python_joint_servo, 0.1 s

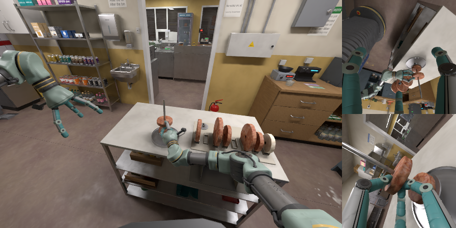R joints 60 15 -94 77 -20 -67 -53, 713 0 141, 98 21 0, 0 -3 -100, 15, tips 0 -23 146, 3 10 142, -7 10 141. L joints 109 53 -98 70 -99 115 22, 545 352 332, -1 -38 -93, 76 60 -25, 142, tips 0 82 147, 71 -41 147, -71 -41 147. Torso joints 436. Base. Camera 116 -2 649, 82 -4 -57, -5 -100 0
right.servo_j([1.048, 0.259, -1.643, 1.342, -0.347, -1.167, -0.923])
right.gripper.move(0.015)
right.move_thumb(0.000, -0.023, 0.146)
right.move_index(0.003, 0.010, 0.142)
right.move_middle(-0.007, 0.010, 0.141)
left.servo_j([1.910, 0.924, -1.715, 1.225, -1.722, 2.010, 0.379])
left.gripper.move(0.142)
left.move_thumb(0.000, 0.082, 0.147)
left.move_index(0.071, -0.041, 0.147)
left.move_middle(-0.071, -0.041, 0.147)
torso.move(0.436)
base.move(0.000, 0.000, 0.000)

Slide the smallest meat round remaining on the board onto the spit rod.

right.servo_j([1.027, 0.234, -1.670, 1.270, -0.372, -1.137, -0.884])
right.gripper.move(0.022)
right.move_thumb(0.000, 0.011, 0.125)
right.move_index(-0.023, -0.013, 0.114)
right.move_middle(0.018, -0.010, 0.118)
left.servo_j([1.909, 0.924, -1.715, 1.224, -1.722, 2.009, 0.379])
